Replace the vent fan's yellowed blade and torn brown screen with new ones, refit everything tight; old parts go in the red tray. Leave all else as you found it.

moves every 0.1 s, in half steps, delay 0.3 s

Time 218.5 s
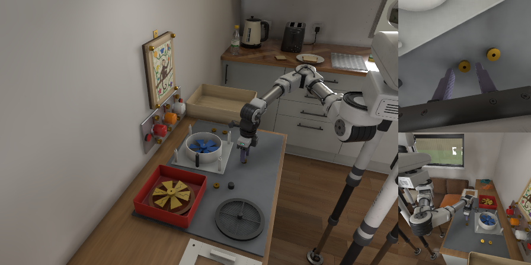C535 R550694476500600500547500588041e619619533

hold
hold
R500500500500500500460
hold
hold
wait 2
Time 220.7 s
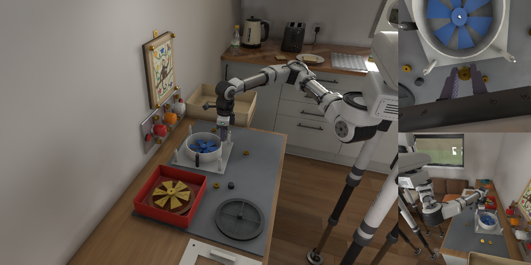C535 R523673485501600500519500598022e605613528

R474558511501492502500
R496542505
R500518500
hold
hold
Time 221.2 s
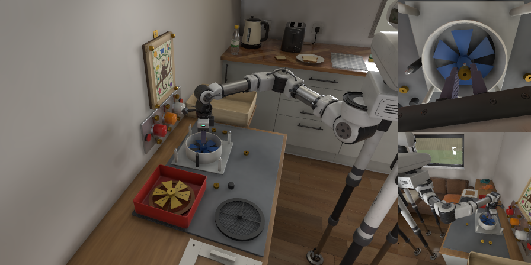C535 R505683492500600500505500600022e590619521

R501500502500498500500
R501504502500490500500
R500510500500482500500
R500512500500486500500
R500512500
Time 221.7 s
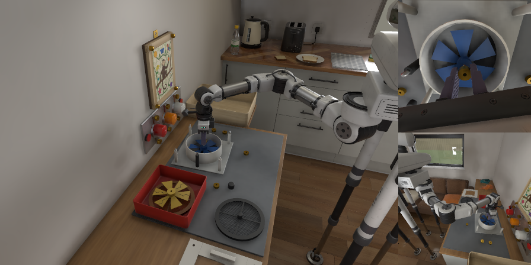C535 R505684492500600500504500600022e590620522

R500510500
R500510500
R500508500
hold
hold
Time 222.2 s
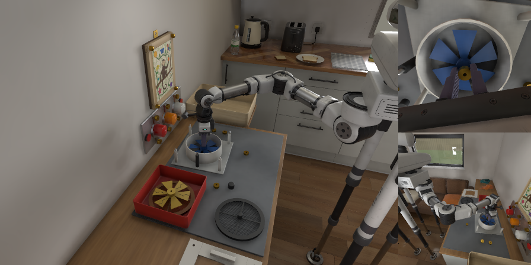C535 R505686492500600500496500600022e590622522

R500504500
R500498500
R499496498
R497496500
R497496500
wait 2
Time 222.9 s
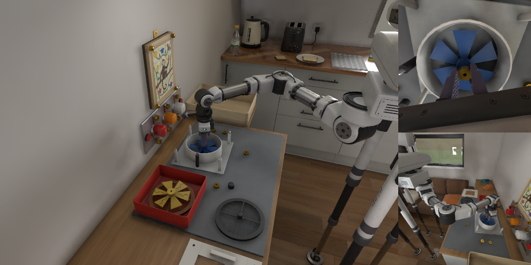C535 R504686492500600500496500600022e590622522

hold
R500502500
R500504500
R500506500
R500508500
R500508500
R500510500
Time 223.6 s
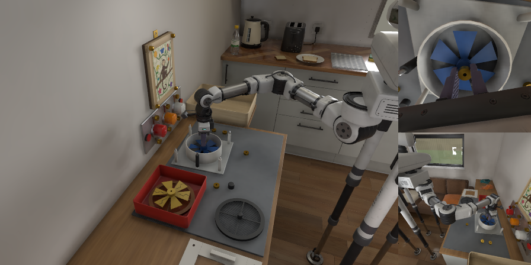C535 R504686492500600500496500600022e590622521

hold
hold
hold
R498500501500546500500
R500500503500594500500
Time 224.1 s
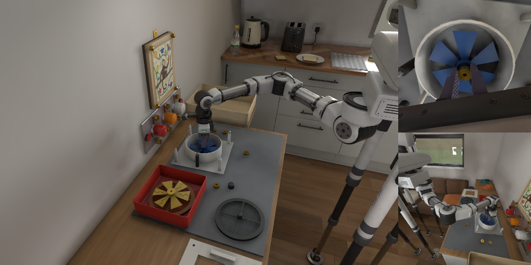C535 R504688492500600500496500600022e590623522

R500500503501616502500
R500500503501618502500
R501500502500618500500
R501500502500618500500
R501500502501618502500
